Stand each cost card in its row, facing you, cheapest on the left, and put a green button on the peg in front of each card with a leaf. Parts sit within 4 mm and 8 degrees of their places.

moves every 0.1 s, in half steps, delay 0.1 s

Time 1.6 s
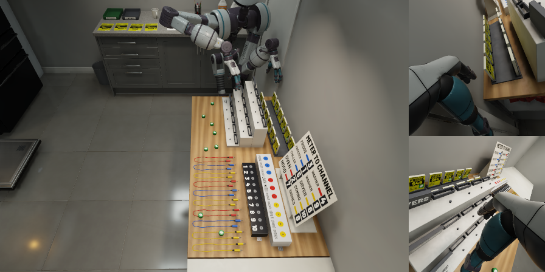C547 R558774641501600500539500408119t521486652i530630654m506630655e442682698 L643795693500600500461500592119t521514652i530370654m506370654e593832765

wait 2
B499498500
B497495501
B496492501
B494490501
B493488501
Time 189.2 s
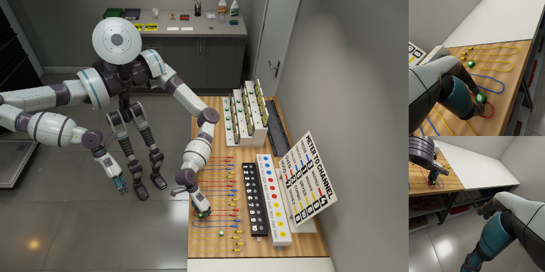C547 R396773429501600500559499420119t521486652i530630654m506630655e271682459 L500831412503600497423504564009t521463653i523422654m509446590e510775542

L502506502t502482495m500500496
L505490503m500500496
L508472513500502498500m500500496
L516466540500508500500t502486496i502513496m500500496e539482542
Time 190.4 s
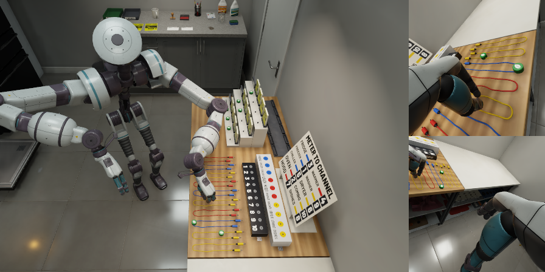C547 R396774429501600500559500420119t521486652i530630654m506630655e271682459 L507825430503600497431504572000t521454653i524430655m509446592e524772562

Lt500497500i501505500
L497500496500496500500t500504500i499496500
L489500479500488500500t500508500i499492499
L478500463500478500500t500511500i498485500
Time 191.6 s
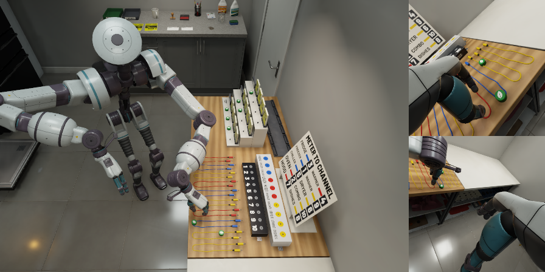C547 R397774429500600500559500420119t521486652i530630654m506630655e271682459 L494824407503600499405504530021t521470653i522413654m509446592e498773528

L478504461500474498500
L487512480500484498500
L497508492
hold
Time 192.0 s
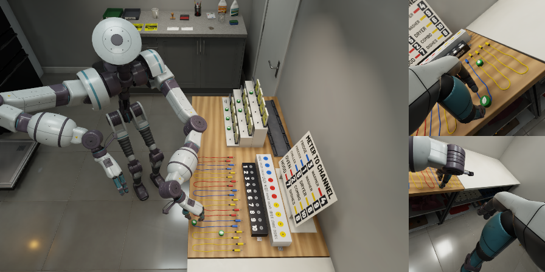C547 R396774429501600500559500420119t521486652i530630654m506630655e271682459 L491825402504600499402504517021t521470653i522413654m509446592e489771520

L500500500500500500500
hold
Lt500499500i500499500
L498514498t500496500i500502500
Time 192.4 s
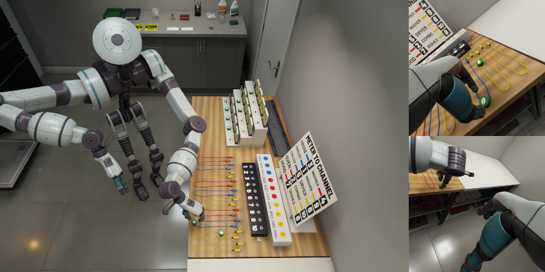C547 R397773429501600500559500420119t521486652i530630654m506630655e271682459 L491825402504600499402504517021t521470653i522413654m509446592e489771520

L497530496t500495500i500503500
L497536496
L499526496t500496500i500503500
L500514498t500497500i500503500
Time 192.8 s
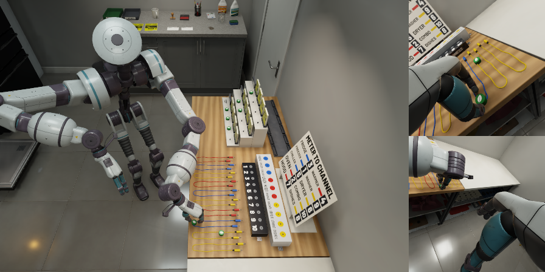C547 R397774429501600500559500420119t521486652i530630654m506630655e271682459 L490831401504600499402504517014t521466653i523416654m509446592e487774519

Lt500497500
L502508502t501496500i501503500
Li500503500
hold
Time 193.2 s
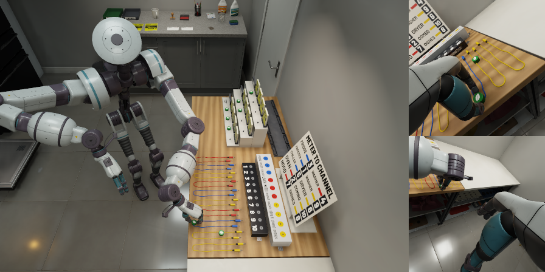C547 R396773429501600500559499420119t521486652i530630654m506630655e271682459 L490831401504600499402504517011t521464653i523418655m509446592e487774519

Lt501491497i501508498m500500497
Lt502485495i502514496m500501496
Lt502484495
Lt502484496i502513497m500500496
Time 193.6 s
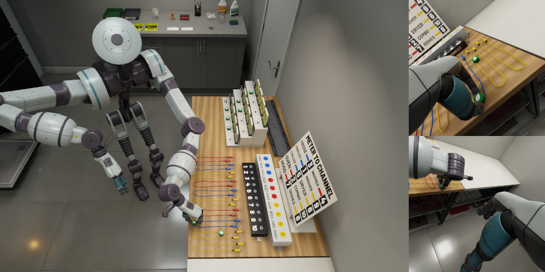C547 R396773429501600500559499420119t521486652i530630654m506630655e271682459 L490831401504600499402504517009t521462652i523420654m509446589e487774519

Lm500500496
Lm500500496
L504500501m500500496
L505484505
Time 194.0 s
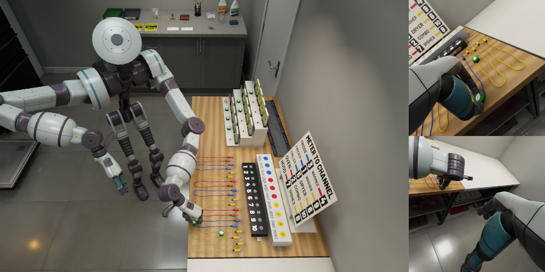C547 R396773429501600500559499420119t521486652i530630654m506630655e271682459 L490831401504600499402504517008t521462653i523420654m509446584e487774520

L511468519500504498500t502486496m500500496
L520466548500512500500t501491498i501509498m500500496e564496549
L530478578500522500500t501495499i501506499m500499497e592504581
L540486601500526500500t501493498i501507498e604510607
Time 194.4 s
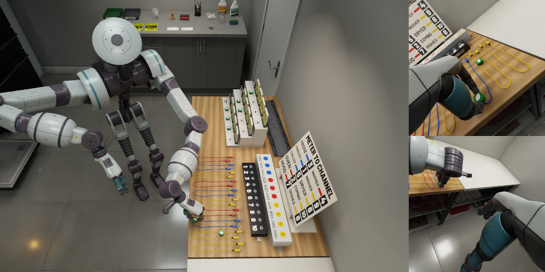C547 R396774429501600500559500420119t521486652i530630654m506630655e271682459 L492826407505600498403505522009t521462653i523419655m509446580e498774528

L545488608502528502500t501490498i501509498m500498499e601510618
L546492612502530502500t501488497i501511497e594506625
L544494611502530502500t502487497i502512497e587500628
L542490611500530502500t501485496i502514496e579492631
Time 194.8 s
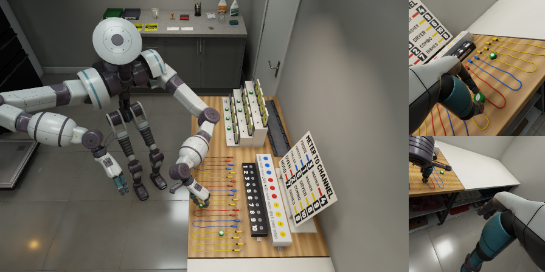C547 R397774429501600500559499420119t521486652i530630654m506630655e271682459 L501824428505600497409506541010t521462653i523419655m509444579e517775552

L542492611502530502500e571488633
L544492613502530502500t502484496i503516496e564484636
L544490613502528502500e556478637
L544490613503528504500e548470640
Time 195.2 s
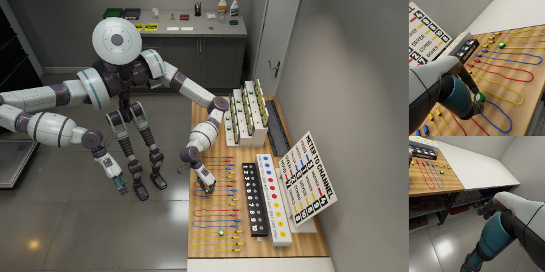C547 R397773429501600500559499420119t521486652i530630654m506630655e270682459 L511821453505600497421506561009t521461653i524419655m509444579e531772579

L544492611500530502500e541464643
L544492611500530502500
L544492613500530502500
L546490610502530502500
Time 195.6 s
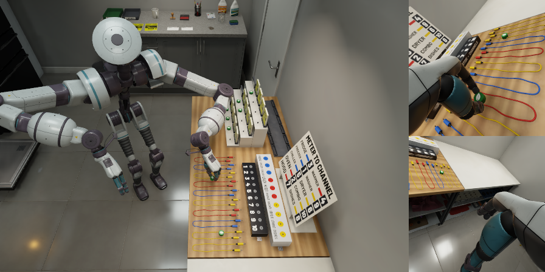C547 R397774429501600500559499420119t521486652i530630654m506630655e271682459 L518820472504600496433506574009t521461653i524419655m509444579e538765607

L544492611502530502500
L544490611501530504500e501434639
L544490613501530504500e493428639
L546490612500530502500e484428632
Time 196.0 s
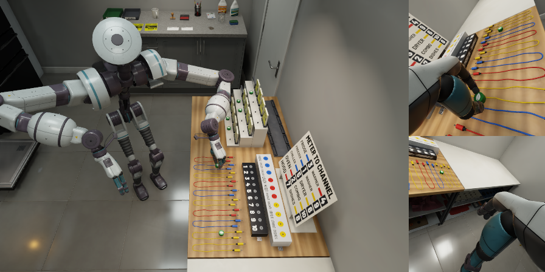C547 R397774429501600500559499420119t521486652i530630654m506630655e271682459 L527818494503600496449505586009t521461653i524419655m509444579e538753635

L544490611500530502500
L544492613500530502500
L544490613500530502500
L544490611500530502500
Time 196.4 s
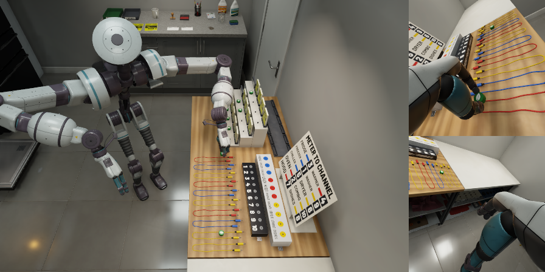C547 R397774429501600500559499420119t521486652i530630654m506630655e271682459 L536816516503600496468505595009t521461653i524419655m509444579e533739658

L546490610500528502500
L546492610500528502500
L545492606500528502500
L539492595500526502500
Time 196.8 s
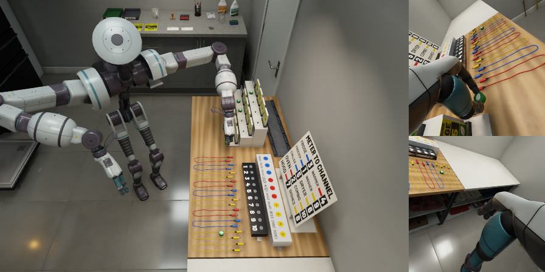C547 R397773429501600500559499420119t521486652i530630654m506630655e271682459 L545814537502600496487505599009t521461653i524419655m509444579e525727675

L532492574500522502500
L519496544
Lt503484495i501516495
Lt503485496i501515496
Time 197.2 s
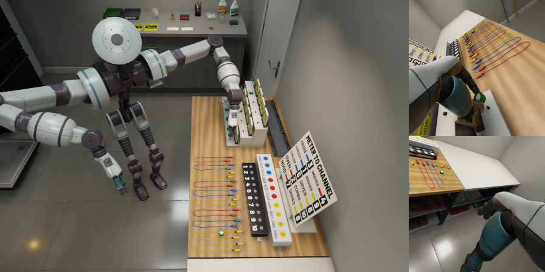C547 R397773429501600500559499420119t521486652i530630654m506630655e271682459 L550813550501600495499505600009t521461653i524419655m509444579e521723681

L500500498t503490497i500510497
Lt503494498i501506498
Lt502494498
hold
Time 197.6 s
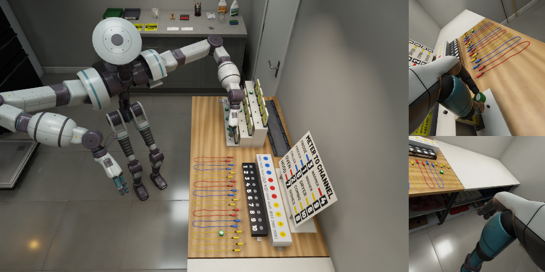C547 R397773429501600500559500420119t521486652i530630654m506630655e271682459 L550813550501600496499504600010t523462653i523419654m509444579e521723681

L498500500t500493499
hold
hold
hold
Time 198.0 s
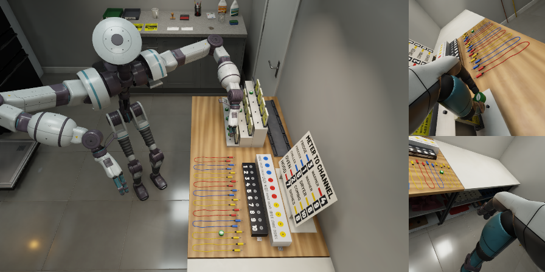C547 R397774429501600500559500420119t521486652i530630654m506630655e271682459 L550813550501600496499504600010t523462653i523419654m509444579e521723681

L504522501
L509542503
L509552503t500492498i501507499
L506544499
